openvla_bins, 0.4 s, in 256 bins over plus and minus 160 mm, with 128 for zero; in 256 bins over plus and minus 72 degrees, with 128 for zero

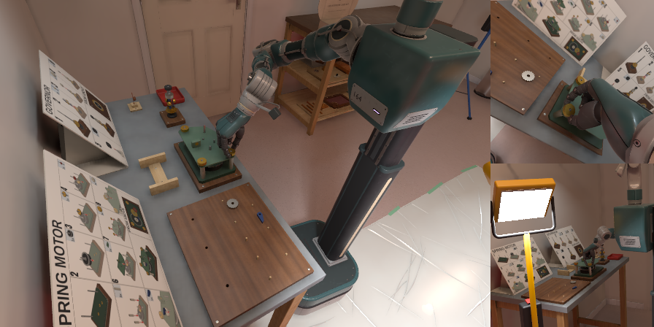R -47 -41 866, -6 71 70, -85 32 -41, 6, tips 4 32 125, 28 60 126, 7 45 70, -10 43 61, -22 41 55. Base. Camera 671, 7 -72 -70

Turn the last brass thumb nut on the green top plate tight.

128 128 128 128 128 128 1 132 129 127 124 129 128 128 128 128 128 128 128 128 128 128 128 128 128
